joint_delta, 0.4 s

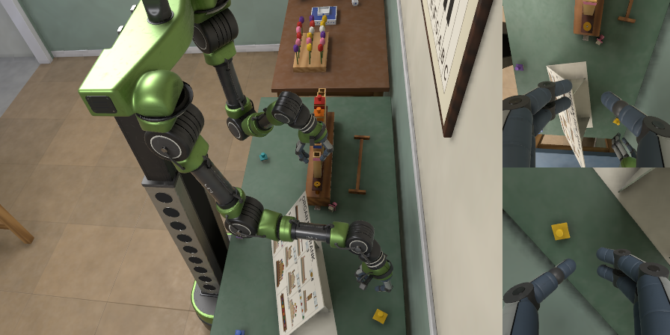R joints 7 13 82 -15 -62 -156, 593 -309 174, -7 1 -100, -88 47 7, 24, tips 0 -21 145, 12 20 146, -12 20 146. L joints -40 3 135 -26 -104 -153, 398 19 400, 1 1 -100, 100 2 1, 35, tips 0 27 145, 12 -25 147, -12 -25 147. Torso joints 783. Base. Camera 497 -919 1481, -21 62 -76, 98 16 -14

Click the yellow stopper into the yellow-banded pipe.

R537571248492727505502t500499500i500501500m500501500 L500500500500500500499t500500500i500500500m500500500 B500500500
